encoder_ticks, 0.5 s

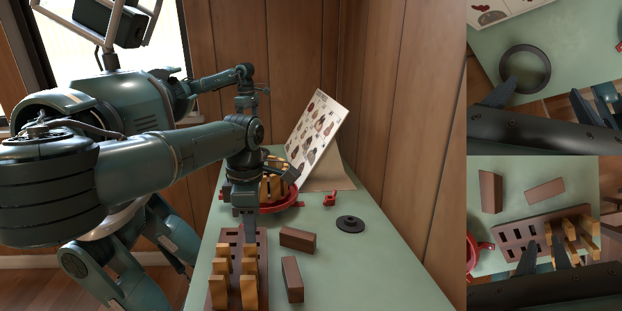R joints 100 47 -104 121 -87 81 -115, 377 -163 127, 0 1 -100, 14 -99 -1, 26. L joints 116 110 -103 128 -89 103 -2, 257 450 169, 1 -1 -100, -35 -94 1, 91. Torso joints 330. Base. Camera 487 -607 480, -26 89 -38, 97 24 -10
3189,2584,868,3428,1058,2967,744,26,3363,3298,878,3501,1030,3224,2031,91,330,0,0,2048

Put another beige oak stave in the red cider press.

3183,2602,861,3437,1043,2966,726,26,3363,3297,878,3501,1030,3224,2031,91,330,0,0,2048
